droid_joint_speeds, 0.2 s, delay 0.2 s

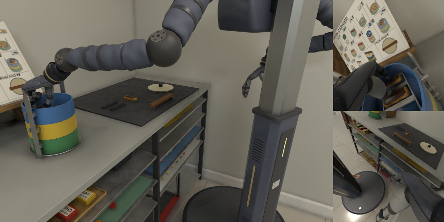R joints -52 30 1 130 49 -63 -34, 118 -201 879, -38 7 -92, 63 74 -21, 96, tips 15 -12 123, 21 106 124, 4 106 125, -13 107 122, -28 104 102. L joints -32 43 42 81 39 -36 18, 303 747 947, 14 15 -98, -67 -72 -21, 11, tips 16 -30 125, 15 -67 126, 7 -45 67, -10 -42 59, -22 -41 54. Torso joints 868. Base. Camera -576 800 1253, 77 -51 -39, -55 -84 0

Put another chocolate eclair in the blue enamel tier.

[0.00, 0.00, 0.00, 0.00, 0.00, 0.00, 0.00, 0.00, 0.000, 0.000, 0.000, 0.000, 0.000, 0.000, 0.000, 0.000, 0.000, 0.000, 0.000, 0.000, 0.000, 0.000, 0.000, 0.00, 0.00, 0.00, 0.00, 0.00, 0.00, 0.00, 0.83, 0.002, 0.010, 0.001, 0.000, 0.000, 0.000, 0.000, 0.000, 0.000, 0.000, 0.000, 0.000, 0.000, 0.000, 0.000, 0.000, 0.000, 0.000, 0.00]
